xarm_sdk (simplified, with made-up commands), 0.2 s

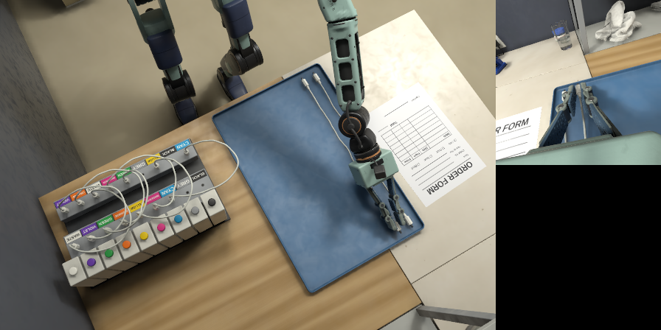R 853 186 37, 89 3 -45, 3 -100 0, 12. Base. Camera 827 -225 1160, -23 12 -96, 45 89 0
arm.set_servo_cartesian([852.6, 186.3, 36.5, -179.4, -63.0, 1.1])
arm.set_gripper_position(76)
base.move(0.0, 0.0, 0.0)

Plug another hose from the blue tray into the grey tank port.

arm.set_servo_cartesian([839.5, 183.0, 64.2, -170.9, -61.6, -9.4])
arm.set_gripper_position(0)
base.move(0.0, 0.1, 0.0)
